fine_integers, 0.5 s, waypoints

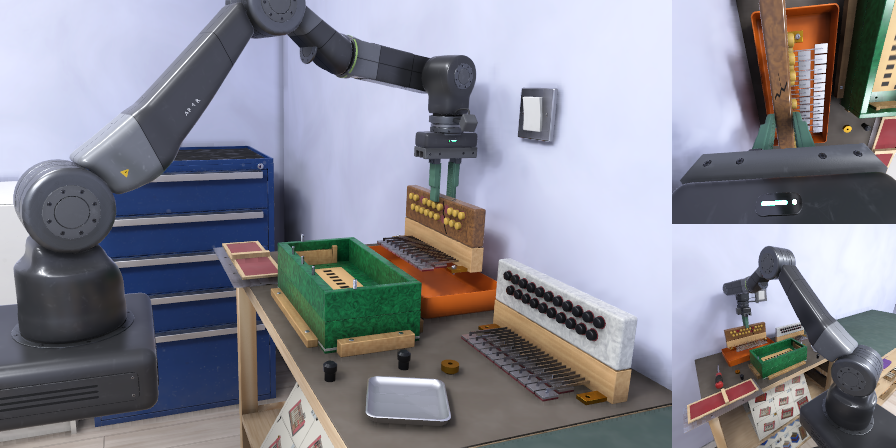R 723 109 181, 0 0 -100, -100 -2 0, 25. Base. Camera 161 -893 387, 32 92 -23, 95 -32 1
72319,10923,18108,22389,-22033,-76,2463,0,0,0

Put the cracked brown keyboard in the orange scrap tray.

73015,11749,16997,22294,-22133,-216,0,4,1,0
